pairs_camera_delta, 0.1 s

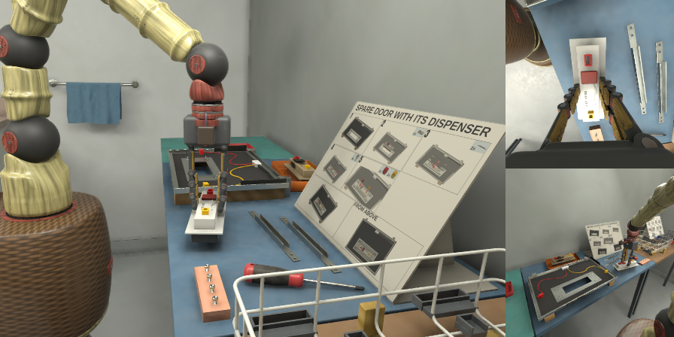R -95 67 800, -2 97 25, 100 2 4, 40. Camera 301, 2 -97 -25

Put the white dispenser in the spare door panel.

position x=-6 y=-44 z=+29 rotation rx=+0.1 ry=-1.5 rz=-0.3 grip=-10
